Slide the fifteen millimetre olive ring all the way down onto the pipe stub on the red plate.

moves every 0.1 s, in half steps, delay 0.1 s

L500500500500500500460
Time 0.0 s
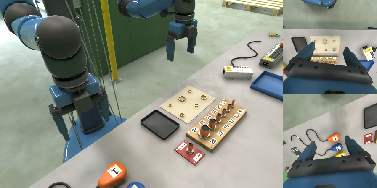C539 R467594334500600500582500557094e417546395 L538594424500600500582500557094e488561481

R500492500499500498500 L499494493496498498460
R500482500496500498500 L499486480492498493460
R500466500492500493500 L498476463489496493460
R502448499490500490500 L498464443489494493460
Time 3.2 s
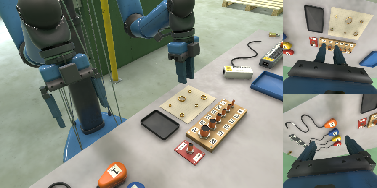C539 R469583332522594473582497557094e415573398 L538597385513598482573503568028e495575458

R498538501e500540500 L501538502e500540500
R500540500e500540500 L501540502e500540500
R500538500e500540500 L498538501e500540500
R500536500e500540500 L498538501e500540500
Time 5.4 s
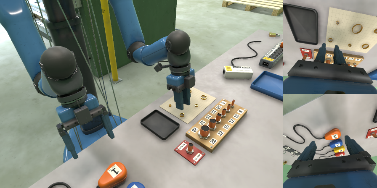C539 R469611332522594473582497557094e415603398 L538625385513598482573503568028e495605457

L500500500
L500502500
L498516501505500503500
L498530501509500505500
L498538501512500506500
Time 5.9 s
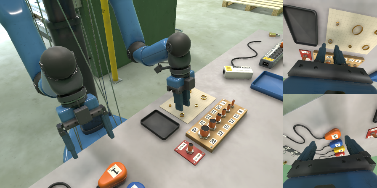C539 R469611332522594473582497557094e415603398 L537627386511598485573502568028e495605457

L498542501513500507500
L500534500509500505500
L500522500
L498510501
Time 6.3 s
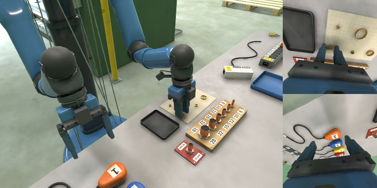C539 R469611332522594473582497557094e415603398 L537635385507599493573500568028e496604455

hold
hold
L500500500500500500496
hold
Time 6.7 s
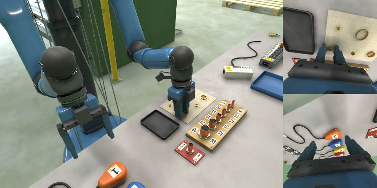C539 R469611332522594473582497557094e415603398 L537636386507599493573500568028e496604456

hold
L500498500500500500496
hold
L500500500500500500496
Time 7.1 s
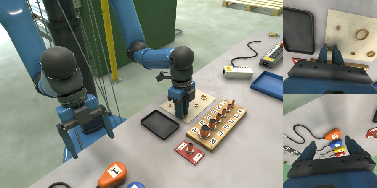C539 R469611332522594473582497557094e415603398 L537636385507599493573500568020e496604456

hold
L500500500500500500496
hold
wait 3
L498482501498500501490
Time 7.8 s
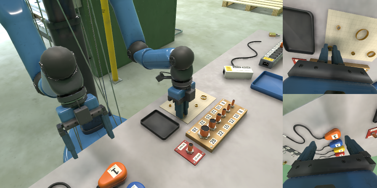C539 R469611332522594473582497557094e415603398 L537636385507599493573500568017e496604456

L500460500497500500500
L501434494488500494500
L500418484478502489500
L499426460482502494500
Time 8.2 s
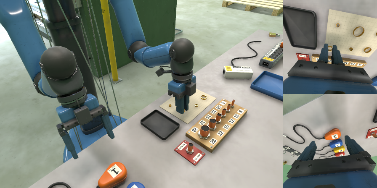C539 R469611332522594473582497557094e415603398 L537628385509599488573502568016e497604455

L499444432494500502500
L501468415509500508500
L501490409518500513500
L499498406513500510500
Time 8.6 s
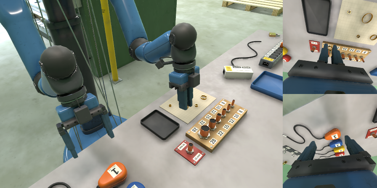C539 R469610332522594473582497557094e415603398 L537616372508598484574505567016e500595444

L498500404
L498512414498500501500
L500526426
R500498500 L500532452
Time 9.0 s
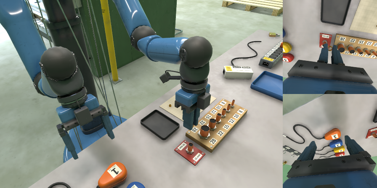C539 R469611332522594473582497557094e415603398 L537617351503599491573504568016e503576428

L499528480497500500500
R500500500 L501518494
hold
hold
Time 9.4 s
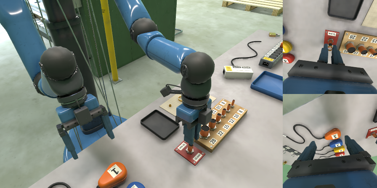C539 R469611332522594473582497557094e415603398 L537622345503599489573505568016e504569424

hold
hold
hold
hold
L500502500
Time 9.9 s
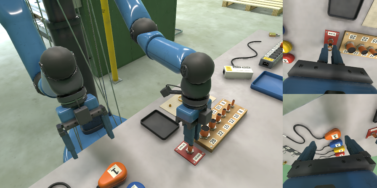C539 R469611332522594473582497557094e415603398 L537622345503599489573505568016e504569424

L498506501
L498508501498500501500
L500510500
L501510502
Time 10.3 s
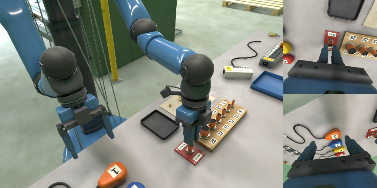C539 R469611332522594473582497557094e415603398 L537624345503599489573506568016e504570425

L500510500
L500510500
L500508500
L498508501
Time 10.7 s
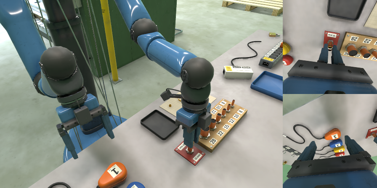C539 R469611332522594473582497557094e415603398 L537626345503599489573506568016e504570425

L498506501
L500506500
hold
L500504500
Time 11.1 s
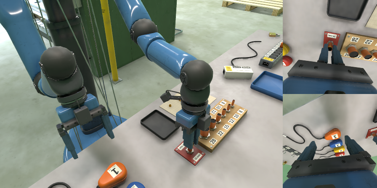C539 R469611332522594473582497557094e415603398 L537628345503599489573506568016e504570425

L500504500
L500506500502500499500
L498508501503500497500
L498510501503500497500
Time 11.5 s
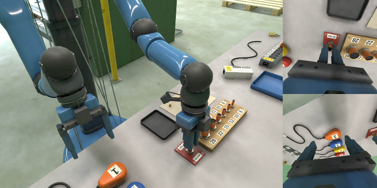C539 R469611332522594473582497557094e415603398 L537629345503599489573505568016e504569425

L498512501502500496500
L498512501502500496500
L498512501502500499500
L498512501
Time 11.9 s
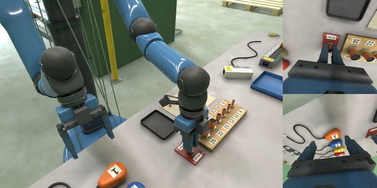C539 R469611332522594473582497557094e415603398 L537631345506599491573502568016e503569424

L500512500
L500508500
L498502501
hold
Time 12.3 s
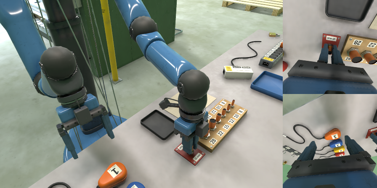C539 R469611332522594473582497557094e415603398 L537633345505599491573502568016e503567423

hold
L500502500501500502512
hold
hold
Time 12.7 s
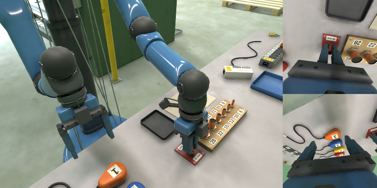C539 R469611332522594473582497557094e415603398 L537633345505599491573502568016e503567423

hold
hold
L500500500
L500496500
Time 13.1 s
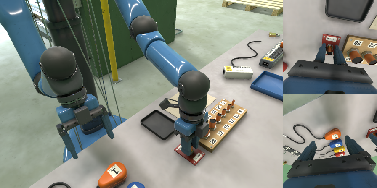C539 R469611332522594473582497557094e415603398 L537634345505600492573502568028e504567423

L498482501
L498464501499500498540
L500442503500500500540
L498424507500500500540
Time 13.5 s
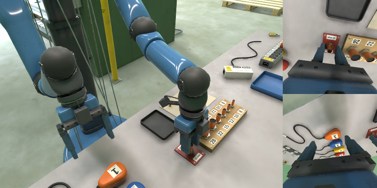C539 R469611332522594473582497557094e415603398 L537630345506599491573502568042e503568424

L492418519502500499537
L487426531
L488444530
L489466524
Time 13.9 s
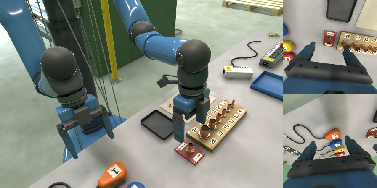C539 R469611332522594473582497557094e415603398 L536613348506599491573501568094e502572426

L494486515
hold
L500500500
hold
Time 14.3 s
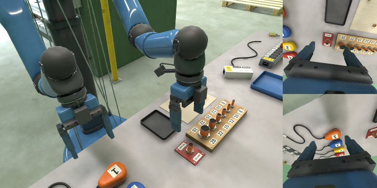C539 R469611332522594473582497557094e415603398 L534609352506599492573501568094e502575427

hold
hold
hold
hold
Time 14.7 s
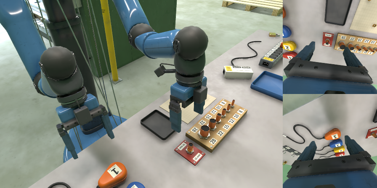C539 R469611332522594473582497557094e415603398 L534609352506600492573501568094e502575427

hold
hold
hold
hold
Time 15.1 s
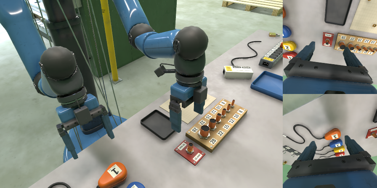C539 R469611332522594473582497557094e415603398 L534609352506600492573501568094e502575427

done
